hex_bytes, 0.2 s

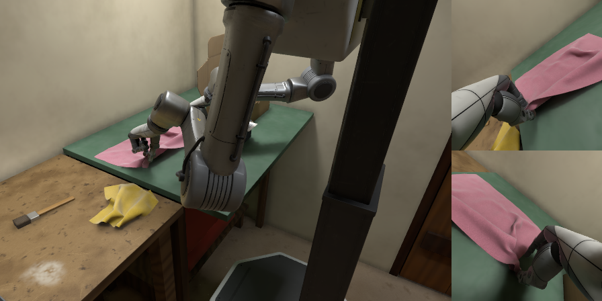R -97 525 1073, 5 100 -2, -87 5 48, 19, tips 15 26 134, 16 76 135, 7 46 80, -11 44 71. L -234 504 819, -5 100 2, 87 5 -49, 0, tips 17 -44 135, 18 -55 136, 7 -49 68, -11 -47 60. Base. Camera 1350, 1 50 87, 100 -3 0

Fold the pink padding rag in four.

8008027C68307FE800D0C800800800800800800800800800800800800800800800800800800FFF800800800800800800800800800800800800800800800
